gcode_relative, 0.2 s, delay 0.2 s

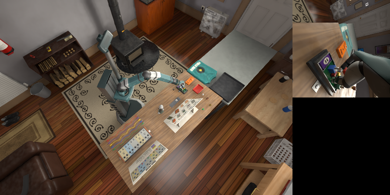R 760 269 56, 41 -29 -87, 56 83 -1, 7, tips 13 31 123, 15 62 126, 7 45 63. Base. Camera 608 -619 1551, -17 39 -90, 97 24 -7

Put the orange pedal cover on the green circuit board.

G91 G1 X0.0 Y0.0 Z0.0 A0.0 B0.0 C0.0 S11.2
M100 (thumb) 0.7 -0.6 1.1
M100 (middle) 0.0 -1.0 2.3
